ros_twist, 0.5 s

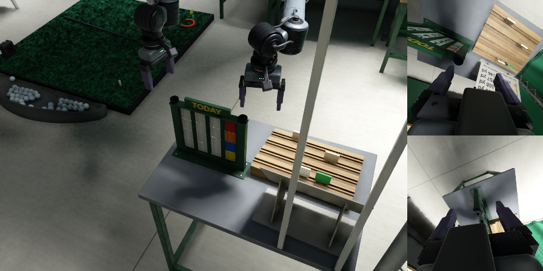R 285 -142 324, 0 0 -100, -98 18 0, 94. L 284 200 325, 0 0 -100, -24 97 0, 94. Base. Camera 1054 428 1022, -61 -34 -72, -43 90 -6

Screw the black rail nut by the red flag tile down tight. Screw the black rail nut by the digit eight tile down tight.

finished: true
